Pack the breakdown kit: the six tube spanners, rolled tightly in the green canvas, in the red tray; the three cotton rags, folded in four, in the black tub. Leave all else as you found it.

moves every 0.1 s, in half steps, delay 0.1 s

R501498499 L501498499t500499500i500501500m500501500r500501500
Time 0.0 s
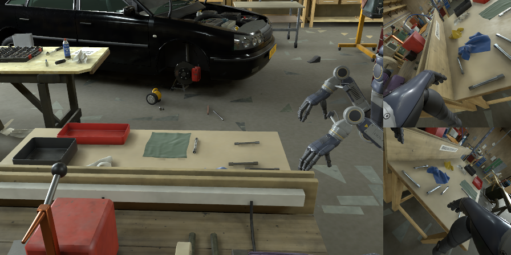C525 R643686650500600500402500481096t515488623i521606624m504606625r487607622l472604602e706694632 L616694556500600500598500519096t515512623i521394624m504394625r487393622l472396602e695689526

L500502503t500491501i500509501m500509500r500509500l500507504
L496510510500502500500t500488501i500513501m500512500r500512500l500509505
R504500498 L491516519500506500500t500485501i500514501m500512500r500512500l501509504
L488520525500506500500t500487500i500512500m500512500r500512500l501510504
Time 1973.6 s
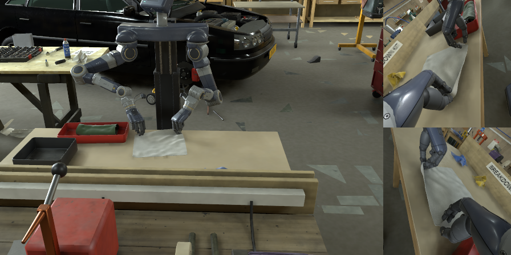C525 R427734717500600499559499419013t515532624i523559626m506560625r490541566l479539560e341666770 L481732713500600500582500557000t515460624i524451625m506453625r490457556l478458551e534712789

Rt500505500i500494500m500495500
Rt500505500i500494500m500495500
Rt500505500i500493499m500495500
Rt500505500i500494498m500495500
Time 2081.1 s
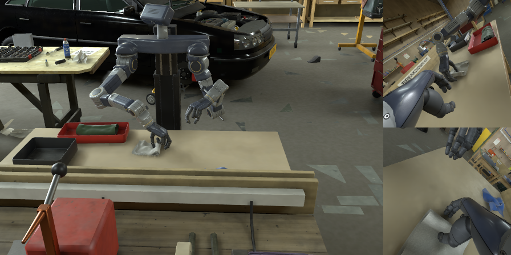C525 R458734677494600501600506494044t515517625i524576625m506577625r490540566l479539559e377685726 L500711702472594481577534553030t515476625i524431625m506431625r490460566l479461560e536726777

R501500501t500506500i500489500m500489500
R504500501t500505500i500494500m500494500
R507500501t500505500i500497500m500497500 L499500501
R507500501t500505500m500498500
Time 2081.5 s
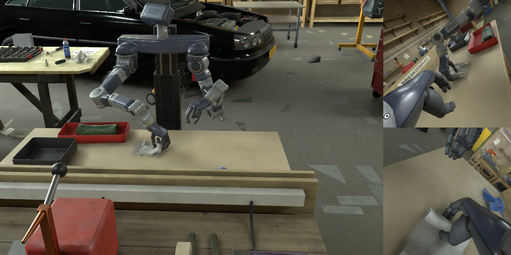C525 R459734677494600501600506494029t515523625i524567626m506567626r490540566l479539559e378685725 L500711702472594481577534553030t515476625i524431625m506431625r490460566l479461560e536726777

R507500501t500505500
R506500503t501506499i500496499m500497499r500500499
R506502503t501510497i499494498m500494498r500500497l500501498
Rt501509498i499494499l501500497
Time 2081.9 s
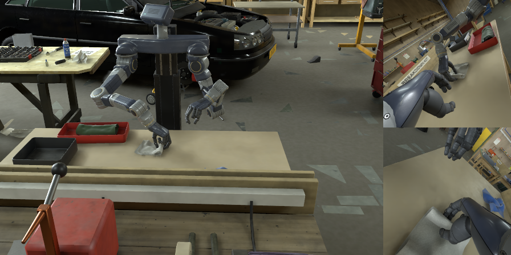C525 R460734677494600501600506494018t515529624i524562625m506563625r490540565l479539559e379685725 L500711702472594481577534553030t515476625i524431625m506431625r490460566l479461560e536726777

R501500501t500504499i500498500m500498500r500500497l501500497
Rt500500501r500500497l501500498
Rl500501498
Rr499501498
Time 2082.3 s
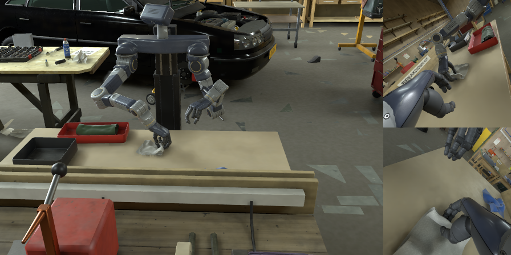C525 R461734677494600501600506494015t516531624i524561625m507561625r490540561l479540555e379685725 L500711702472594481577534553030t515476625i524431625m506431625r490460566l479461560e536726777

Rr499501500l500500501
Rr500500501
Rt500499500r500500502
Rr500500502l500500502
R496502502t500507498i499496499m500496499l500500501
R493502502t501515495i499492498m499492497r500500499l500500499
R492500503t502523491i498488496m499489495r500500497l501500498
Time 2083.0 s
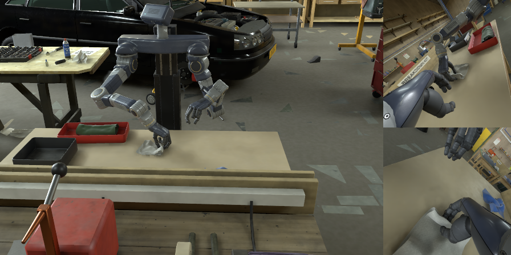C525 R460734677494600501600506494009t516535623i523559624m506558624r490541563l478540557e378685725 L500711702472594481577534553030t515476625i524431625m506431625r490460566l479461560e536726777

R492500503l501501498
R492500503t501515494i499491497m500492497r500500497l501501498
R492500503r500501497l500501498
Ri499490497m499491497l500500498
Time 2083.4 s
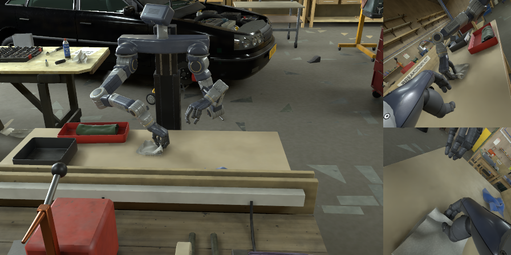C525 R458734677495600501600505494001t516541621i523557624m507557624r490541559l479541554e377686726 L500711702472594481577534553030t515476625i524431625m506431625r490460566l479461560e536726777

Rt501515494i498489496m499490496r500501498l500500498
Rt501516494r500501498l500501498
R499502501i498489496m500490495
Rr499501499
Rt501517493i498488496m499489495
Rr500501499
hold
Rt501518492i497488495
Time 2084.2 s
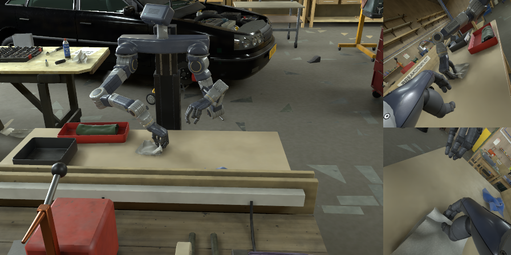C525 R458734677495600501600505494000t517540622i524556625m507556625r490543556l478542551e377686726 L500711702472594481577534553030t515476625i524431625m506431625r490460566l479461560e536726777

Rm498489494
hold
R496496502499500501500
R496490502499502504500
R496482502499502504500
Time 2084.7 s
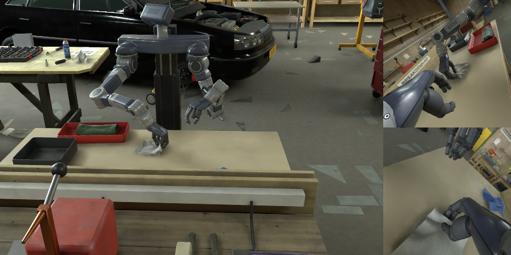C525 R458733677493600500600507494000t516540622i524556625m505555624r490543556l478542551e377685725 L500711702472594481577534553030t515476625i524431625m506431625r490460566l479461560e536726777

R496474502500500506500
R494472503500500506500m501489495
R492472503500500506500
R490472502500500506500
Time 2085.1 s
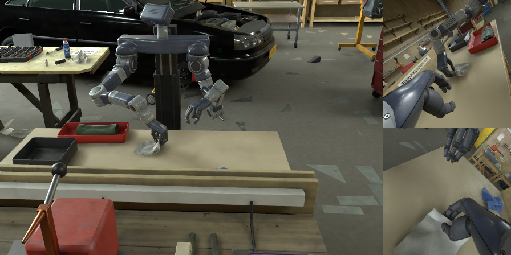C525 R456728677489599500599511494000t517540622i524556625m507555625r490543556l478542551e377681724 L500711702472594481577534553030t515476625i524431625m506431625r490460566l479461560e536726777

R490472502500500506500t501519492i497487495
R489474503500500506500
R487474505
R487476502500500503500t501520492m498489495
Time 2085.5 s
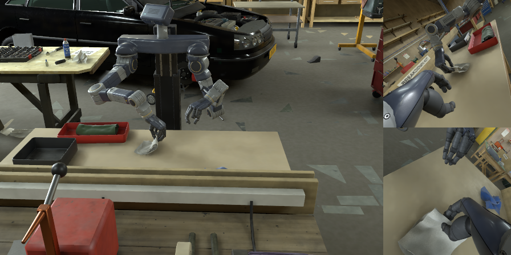C525 R454722677485599501599515494000t517540622i523556625m507554625r490543556l478542551e376678723 L500711702472594481577534553030t515476625i524431625m506431625r490460566l479461560e536726777

R489478503500500506500e496478496
R492482503
R493486502i497486495
Rm499488494
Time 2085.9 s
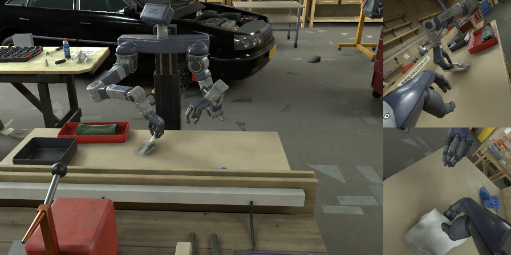C525 R452719677483599501598517494000t516540623i523556626m506554625r490543556l478542551e375674722 L500711702472594481577534553030t515476625i524431625m506431625r490460566l479461560e536726777

Rt502521491
Ri498486494
hold
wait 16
R492488503
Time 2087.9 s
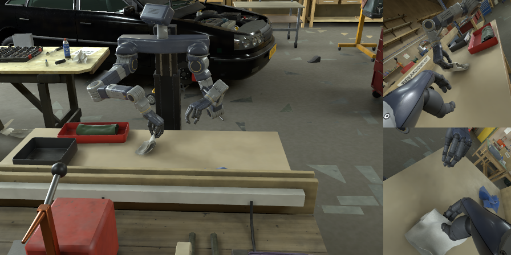C525 R452718677483599501598517494000t516539623i523555626m505554625r490543556l478542551e375674722 L500711702472594481577534553030t515476625i524431625m506431625r490460566l479461560e536726777

R485476502
R479466502500502497500
R475460504500504497500
R472458504500504497500
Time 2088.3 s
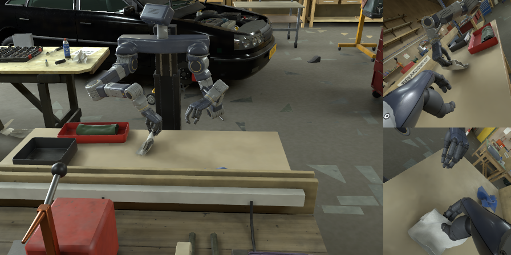C525 R448713677484599501598516493000t516540623i523555626m505554625r490543556l478542551e372672724 L500711702472594481577534553030t515476625i524431625m506431625r490460566l479461560e536726777

R473458502500504497500
R475458504500508494500e479484508
R478458504500514494500e472480512
R477460501500518494500e475486512
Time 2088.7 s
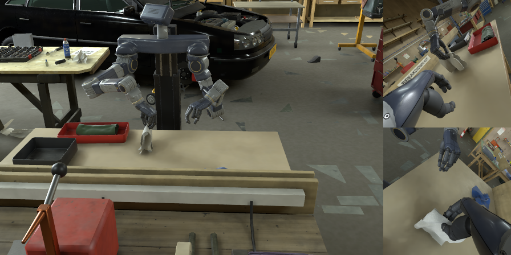C525 R443704678487599501598513487000t516540623i523555626m505554625r490543556l478542551e366669726 L500711702472594481577534553030t515476625i524431625m506431625r490460566l479461560e536726777

R479462499498520493500
R479460497498522493500
R480460495500522494500
R484468496498522496500
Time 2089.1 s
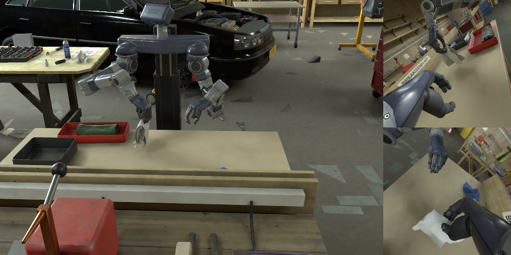C525 R438695677492600502596508472000t516540623i523555626m505554625r490543556l478542551e362667729 L500711702472594481577534553030t515476625i524431625m506431625r490460566l479461560e536726777

R491478498497522497500
R491480498499522499500
R491480498499522499500
R490480496497522497500e486486509
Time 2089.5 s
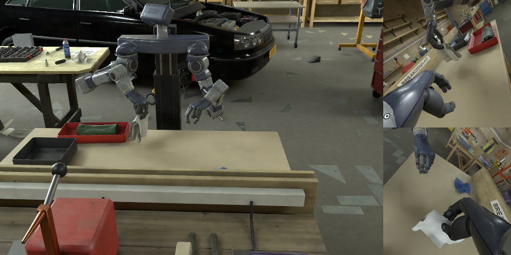C525 R436690676495600502590506456000t516540623i523555626m505554626r490543556l478542551e359665730 L500711702472594481577534553030t515476625i524431625m506431625r490460566l479461560e536726777

R490480496497522497500
R490478496498522496500
R491478495497522497500
R491480495499522499500
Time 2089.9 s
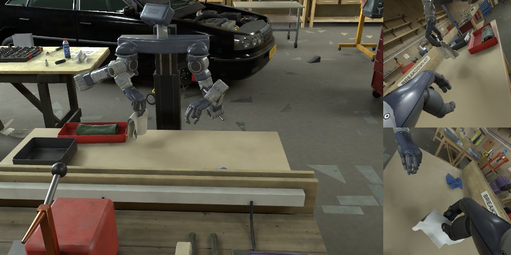C525 R434686674497600501581503442000t516540623i523555626m505554626r490543556l478542551e357662732 L500711702472594481577534553030t515476625i524431625m506431625r490460566l479461560e536726777

R491480498499522499500
R491480498497520497500m500488493
R493480496497518497500
R494484497499514499500
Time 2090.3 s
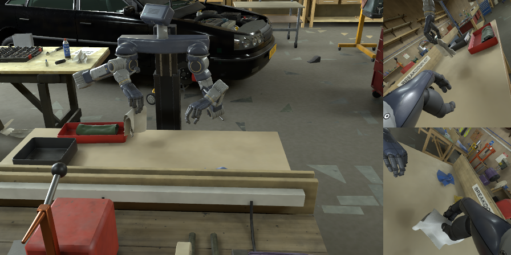C525 R432682673499600500571501429000t515540623i523555626m505554626r490543556l478542551e355660733 L500711702472594481577534553030t515476625i524431625m506431625r490460566l479461560e536726777

R496490499500508500500
R497496500500504500500
hold
R500498503
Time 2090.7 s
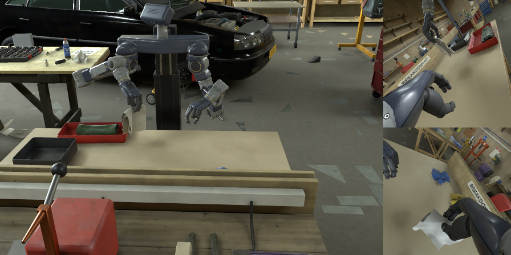C525 R431680672499600500567500425000t515540623i523555626m505554625r490543556l478542551e355659733 L500711702472594481577534553030t515476625i524431625m506431625r490460566l479461560e536726777

hold
hold
hold
hold
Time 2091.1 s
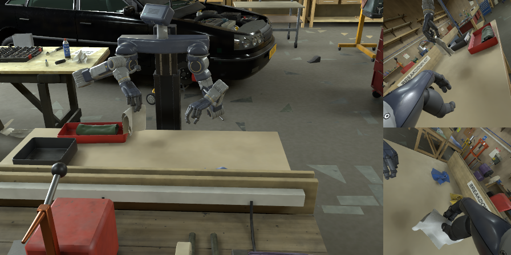C525 R432680672499600500567500425000t515540623i523555626m505554625r490543556l478542551e355659733 L500711702472594481577534553030t515476625i524431625m506431625r490460566l479461560e536726777

hold
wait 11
B500498500
B500490500
B500477500
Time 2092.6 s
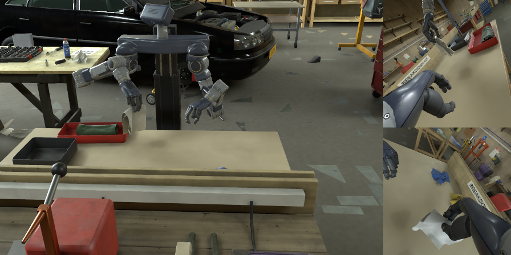C525 R431680672499600500567500425000t515540623i523555626m505554625r490543556l478542551e354659733 L499711702472594481577534553030t515476625i524431625m506431625r490460566l479461560e534726777

B500464501
B500453501
B500445500
B500440500
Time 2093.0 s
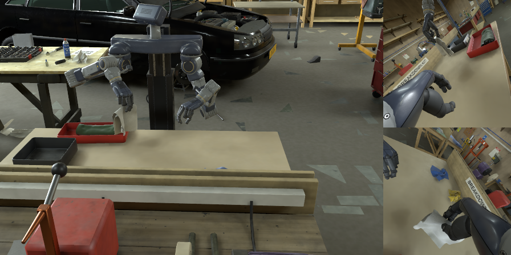C525 R414680673499600500567500426000t515540623i523555626m505554625r490543556l478542551e334659734 L482711703472594481577534553030t515476625i524431625m506431625r490460566l479461560e515726778

B500438501
B500440501
B500445500
B500453500
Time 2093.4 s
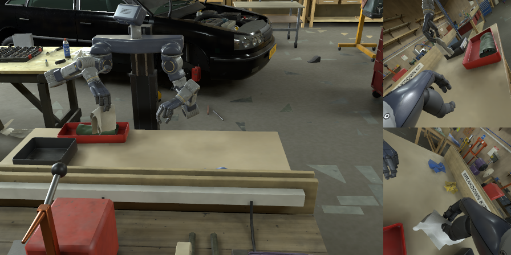C525 R387680675500600500567500426000t515540623i523555626m505554625r490543556l478542551e308659735 L455711705472594480577534554030t515476625i524431625m506431625r490460566l479461560e489726780

B500463501
B500475501
B500489500
hold
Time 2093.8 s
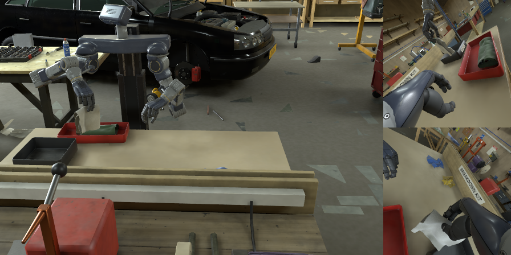C525 R373680676500600500567500426000t515540623i523555626m505554625r490543556l478542551e297659736 L441711706473594480577534554030t515476625i524431625m506431625r490460566l479461560e477726781

hold
hold
hold
hold
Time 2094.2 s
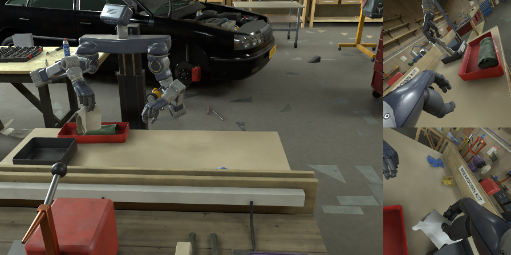C525 R374680676499600500567500426000t515540623i523555626m505554625r490543556l478542551e297659736 L442711706472594480577534554030t515476625i524431625m506431625r490460566l479461560e478726781

L497498503
hold
hold
hold
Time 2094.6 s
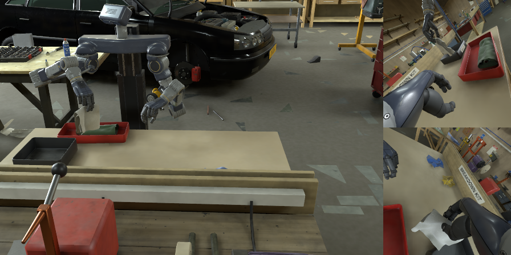C525 R374680676500600500567500426000t515540623i523555626m505554625r490543556l478542551e297659736 L442711706472594480577534554030t515476625i524431625m506431625r490460566l479461560e478726781

hold
R487498499500506500500
R473498497500514500500
R462496494500520500500
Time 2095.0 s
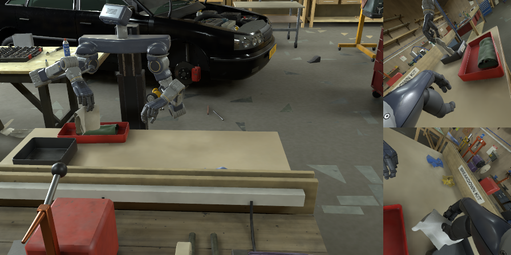C525 R372680675499600500564500424000t515540623i523555626m505554625r490543556l478542551e296659737 L442711706472594480577534554030t515476625i524431625m506431625r490460566l479461560e478726781

R456496492500524500500
R453496489500526500500
R453498489500526500500
R452498491500526500500e484494518
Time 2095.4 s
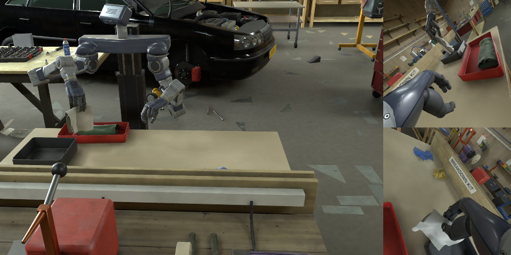C525 R362680673500600500550500413000t515540623i523555626m505554626r490543556l478542551e292659741 L442711706472594480577534554030t515476625i524431625m506431625r490460566l479461560e478726781

R452498491500526500500e482490519
R452496491499524501500e484488518
R453498492499524501500
R454498490500526500500
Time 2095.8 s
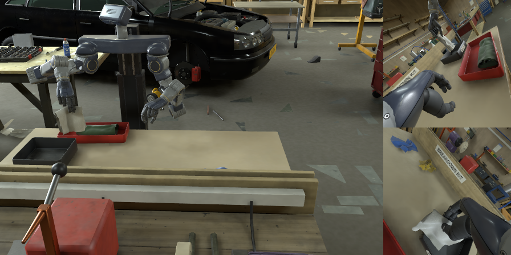C525 R352679670500600500532500405000t515540623i523555626m505554626r490543556l478542551e289657745 L442711706472594481577534554030t515476625i524431625m506431625r490460566l479461560e478727780

R451500488500526500500
R449502488500524500500
R446504488500524500500
R443506488499524501500
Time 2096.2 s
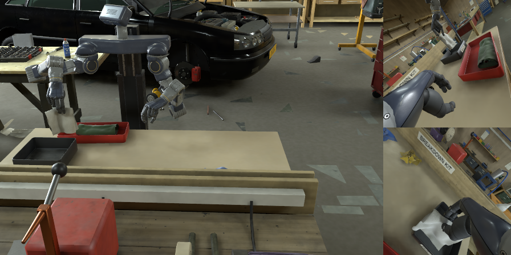C525 R340680667500600500514500401000t515540623i523555626m505554626r490543556l478542551e286657748 L442711706472594480577534554030t515476625i524431625m506431625r490460566l479461560e478727780

R446508488499524501500e491494513
R453514489501522501500
R461522492503516500500
R476534494506510500500
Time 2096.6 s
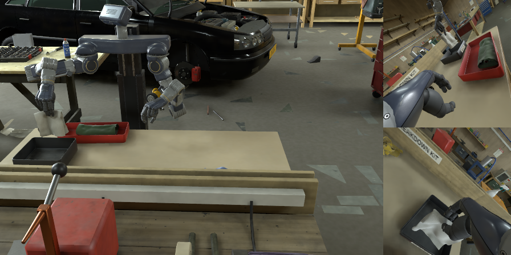C525 R329683665500600501497501400000t515540623i523555626m505554626r490543556l478542551e285657750 L442711706472594480577534554030t515476625i524431625m506431625r490460566l479461560e478727781

R487540496508504500500
R496536499507500501500
R501522501504500501500
R503510503
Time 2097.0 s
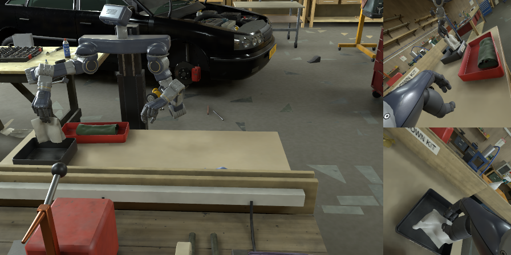C525 R326691664500600506494506400000t515540623i523555626m505554626r490543556l478542551e285660749 L442711706472594481577534554030t515476625i524431625m506431625r490460566l479461560e478727781

hold
hold
hold
hold
hold
hold
hold
hold
R501498501
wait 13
R500506503501500499500
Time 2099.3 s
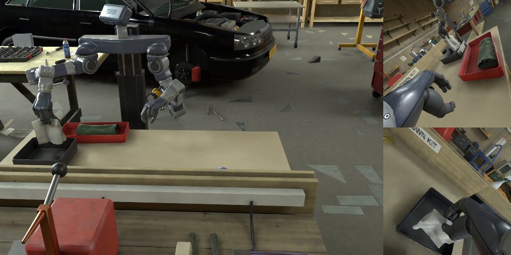C525 R327692664500600507494507400000t515540623i523555626m505554626r490543556l478542551e286661749 L442711706472594480577534554030t515476625i524431625m506431625r490460566l479461560e478727781

R500514503
R500522503
R500526503e499508504
R500530503501500499500
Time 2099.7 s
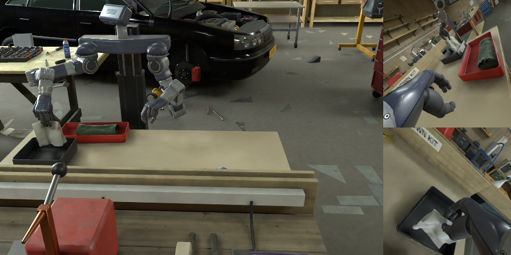C525 R327696664500600508494508400000t515540623i523555626m505554626r490543556l478542551e285663750 L442711706472594480577534554030t515476625i524431625m506431625r490460566l479461560e478726781

R501528501
R500530500
R500528500503500500500
R500528497506500500500
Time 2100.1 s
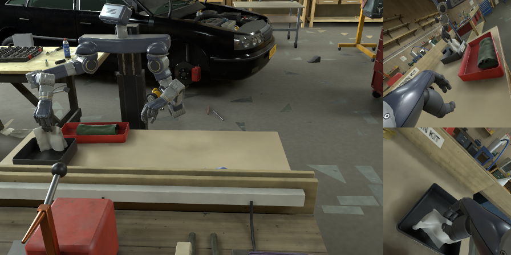C525 R326703664501600509494509401000t515540623i523555626m505554626r490543556l478542551e286666750 L442711706472594480577534554030t515476625i524431625m506431625r490460566l479461560e477726781

R500528494506500500500
R500528492507500501500
R500524489508500500500
R501520482506500500500
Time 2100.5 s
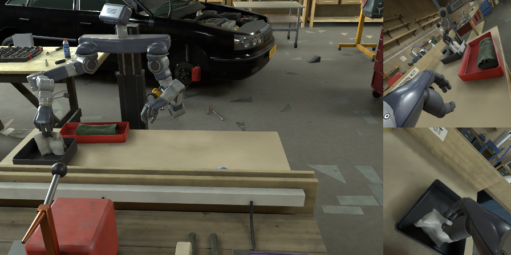C525 R326709661501599515494515401000t515540623i523555626m505554626r490543556l478542551e288668747 L442711706472594480577534554030t515476625i524431625m506431625r490460566l479461560e477726781

R500514476503500500500
R499510475
R499506475500500500500e516490477
R500504473500500500500
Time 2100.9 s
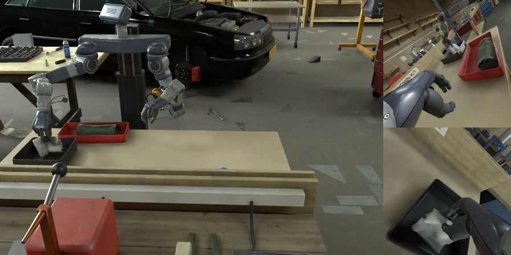C525 R326712656502599517494517402000t515540623i523555625m505554626r490543556l478542551e292668743 L442711706472594480577534554030t515476625i524431625m506431625r490460566l479461560e477726781

R499502472
R499506472500500500500
R499508475
R499512475
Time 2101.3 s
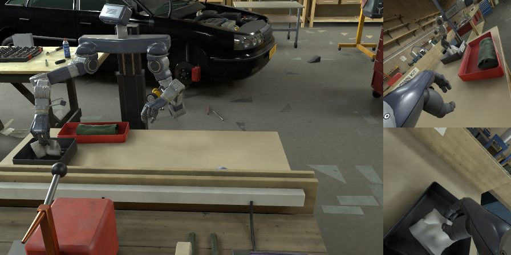C525 R326714649502598518494518402000t515539623i523555625m505554626r490543556l478542551e296667738 L442711706472594480577534554030t515476625i524431625m506431625r490460566l479461560e478726781

R499514477496500502500
R499516477
R498518479497500500500
R499518480496500499500
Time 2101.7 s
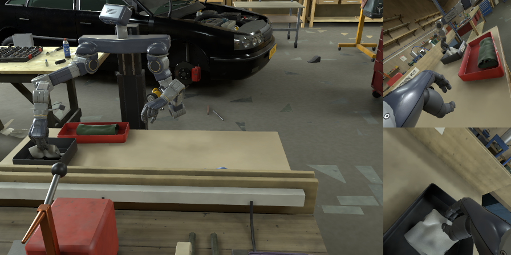C525 R325718644501599516494516401000t515540623i523555625m505554626r490543556l478542551e299669735 L442711706472594480577534554030t515476625i524431625m506431625r490460566l479461560e478726781

R501518482494500500500
R501520482493500502500
R501522484493500502500
R498524487494500500500
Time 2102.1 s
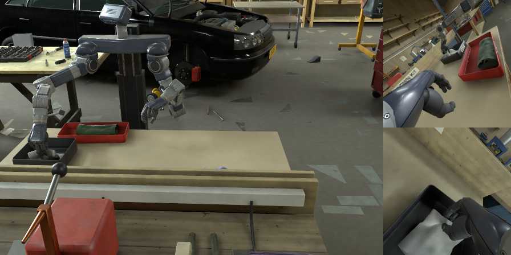C525 R325723639501599512494512401000t515540623i523555626m505554626r490543556l478542551e302672734 L442711706472594480577534554030t515476625i524431625m506431625r490460566l479461560e478726781

R498524487494500500500
R500522489492500500500
R501522493492500500500
R501516496
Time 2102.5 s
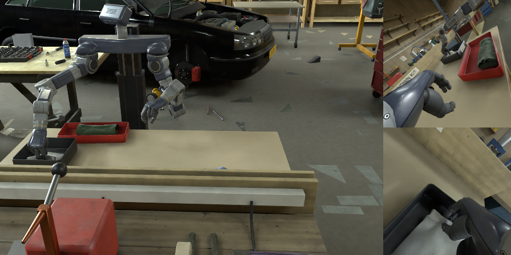C525 R325728636501600507495507400000t515540623i523555626m505554626r490543556l478542551e303675734 L442711706472594480577534554030t515476625i524431625m506431625r490460566l479461560e478726781

R500510497497500500500
Re501496499
hold
hold
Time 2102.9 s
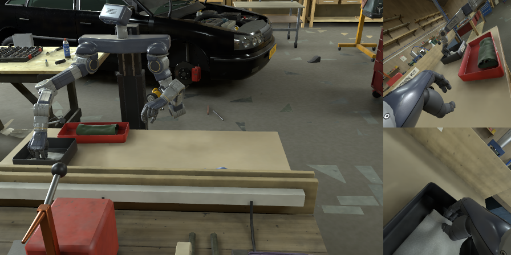C525 R325730635501600506495506400000t515540623i523555626m505554626r490543556l478542551e303675734 L442711706472594480577534554030t515476625i524431625m506431625r490460566l479461560e477726781

hold
hold
R500506500493502502500
R499512499487502502500
hold
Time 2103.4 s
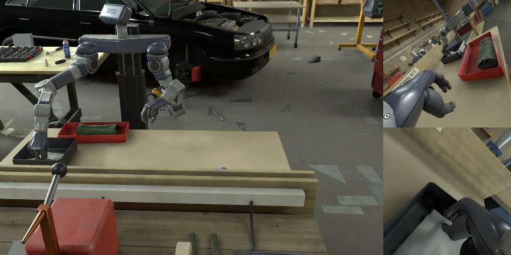C525 R325731635500600501494501400000t515540623i523555626m505554626r490543556l478542551e302677736 L442711706472594480577534554030t515476625i524431625m506431625r490460566l479461560e477726781

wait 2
Rt503521491
R500500503t502514495i498492497m500493496r500499502l500499501
Rt501500499i500502499m501503498r500499504l501497503
Rt500490502i500509500m501510500r500497507l501498507
